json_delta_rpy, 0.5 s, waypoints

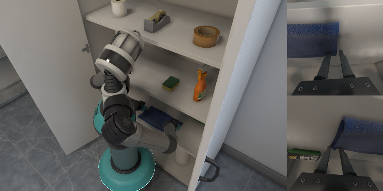R 378 202 22, 44 57 -69, -80 60 0, 29. L 181 380 21, 45 47 -76, -73 68 -1, 28. Camera 94 -660 1170, 4 72 -70, 99 -10 -4

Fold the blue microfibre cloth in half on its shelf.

{"right": {"position": {"x": -4.1, "y": 3.6, "z": 1.2}, "rotation": {"roll": -0.1, "pitch": 0.0, "yaw": 0.0}, "grip": 0.07}, "left": {"position": {"x": 4.1, "y": -4.6, "z": 1.4}, "rotation": {"roll": -0.1, "pitch": 0.1, "yaw": 0.0}, "grip": 0.07}}
